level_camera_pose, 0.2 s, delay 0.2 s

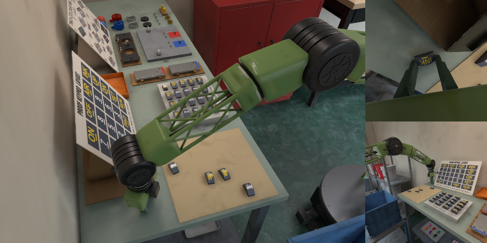R -106 758 428, 4 99 11, 28 -12 95, 40. Base. Camera 1613, 0 70 71, 100 0 0
R474690357504599511528488595040 B500500500

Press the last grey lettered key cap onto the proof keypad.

R476685361505599511537488592030
